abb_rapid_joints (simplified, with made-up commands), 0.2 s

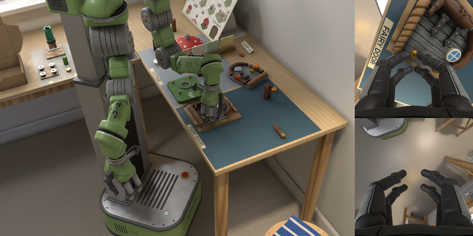R joints 66 -49 90 72 60 -148 9, 208 -478 888, 0 0 -100, 97 -24 0, 29, tips 18 -22 146, 18 23 147, -18 23 146, -18 -23 146. L joints -34 -20 32 104 112 157 43, 333 30 803, 0 0 -100, 23 97 0, 9, tips 19 12 147, 18 -13 146, -18 -10 146, -18 8 146. Torso joints 683. Base. Camera 726 -1140 1915, -32 67 -67, 93 37 -7
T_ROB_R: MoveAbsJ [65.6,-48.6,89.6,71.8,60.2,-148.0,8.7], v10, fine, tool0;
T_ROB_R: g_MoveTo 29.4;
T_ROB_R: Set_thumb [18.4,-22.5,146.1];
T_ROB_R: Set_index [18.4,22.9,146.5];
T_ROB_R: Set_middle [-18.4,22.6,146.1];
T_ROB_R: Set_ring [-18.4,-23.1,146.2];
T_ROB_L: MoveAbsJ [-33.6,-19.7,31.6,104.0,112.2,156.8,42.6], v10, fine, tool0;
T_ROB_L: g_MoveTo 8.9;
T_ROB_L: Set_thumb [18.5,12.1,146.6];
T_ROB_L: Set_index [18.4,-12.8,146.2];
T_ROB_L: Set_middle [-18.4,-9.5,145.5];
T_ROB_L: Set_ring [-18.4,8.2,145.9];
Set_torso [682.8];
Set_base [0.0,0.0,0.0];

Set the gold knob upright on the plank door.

T_ROB_R: g_MoveTo 29.5;
T_ROB_R: Set_thumb [18.4,-22.2,146.1];
T_ROB_R: Set_index [18.4,23.0,146.5];
T_ROB_R: Set_middle [-18.4,21.9,146.1];
T_ROB_R: Set_ring [-18.4,-23.1,146.1];
T_ROB_L: MoveAbsJ [-33.7,-20.6,33.5,103.5,110.9,158.3,41.4], v40, fine, tool0;
T_ROB_L: g_MoveTo 0.0;
T_ROB_L: Set_thumb [18.5,5.1,144.6];
T_ROB_L: Set_index [18.4,-7.0,143.8];
T_ROB_L: Set_middle [-18.4,-5.2,143.6];
T_ROB_L: Set_ring [-18.4,2.2,143.9];
Set_base [0.1,0.0,0.0];
